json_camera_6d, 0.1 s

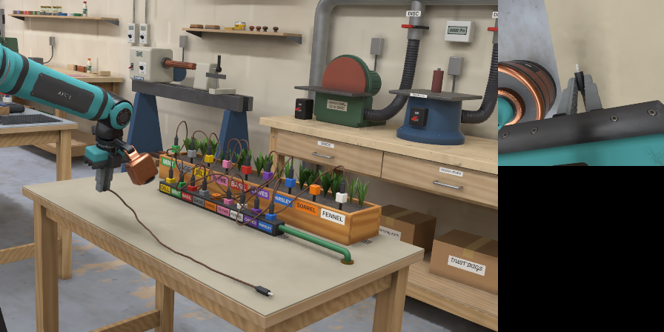R -400 55 1554, -21 89 41, 65 -18 74, 13. Camera 505, 6 -97 -22
{"arm": {"position": [-0.400, 0.055, 1.554], "rotation": [-0.728, -0.426, 0.537, 0.651, -0.184, 0.736], "gripper": 0.013}}

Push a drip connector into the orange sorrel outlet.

{"arm": {"position": [-0.375, 0.018, 1.556], "rotation": [-0.825, -0.249, 0.507, 0.562, -0.275, 0.780], "gripper": 0.000}}
